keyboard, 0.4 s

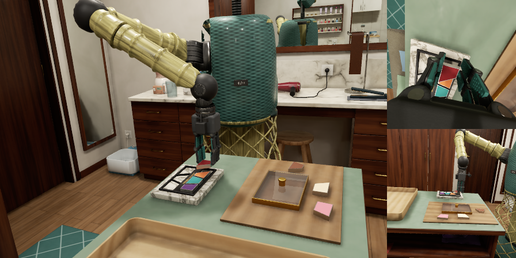R 21 396 984, 0 100 0, 90 0 -43, 37. Base. Camera 464, -2 29 96, 100 7 0

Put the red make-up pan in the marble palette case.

> f2 x16
